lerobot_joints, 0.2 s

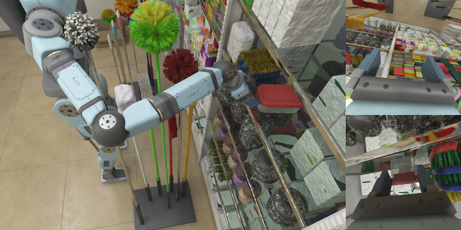R joints 71 62 -71 90 49 -56 47, 747 -516 1308, 72 -15 -68, 20 98 0, 59. L joints 124 3 -87 76 122 -101 77, 504 -86 1627, 0 0 -100, 0 100 0, 94. Torso joints 560. Camera 366 -1038 1973, 10 59 -80, 99 -17 0
{"right_j1.pos": 70.9, "right_j2.pos": 62.0, "right_j3.pos": -70.6, "right_j4.pos": 89.6, "right_j5.pos": 48.8, "right_j6.pos": -56.3, "right_j7.pos": 46.8, "right_grip.pos": 63, "left_j1.pos": 123.7, "left_j2.pos": 3.5, "left_j3.pos": -87.5, "left_j4.pos": 76.4, "left_j5.pos": 122.2, "left_j6.pos": -101.4, "left_j7.pos": 77.0, "left_grip.pos": 100, "t1.pos": 560.4}

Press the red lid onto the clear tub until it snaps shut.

{"right_j1.pos": 70.9, "right_j2.pos": 62.6, "right_j3.pos": -70.5, "right_j4.pos": 90.5, "right_j5.pos": 48.8, "right_j6.pos": -56.7, "right_j7.pos": 47.1, "right_grip.pos": 68, "left_j1.pos": 123.8, "left_j2.pos": 3.5, "left_j3.pos": -87.5, "left_j4.pos": 76.4, "left_j5.pos": 122.2, "left_j6.pos": -101.4, "left_j7.pos": 77.1, "left_grip.pos": 100, "t1.pos": 560.5}
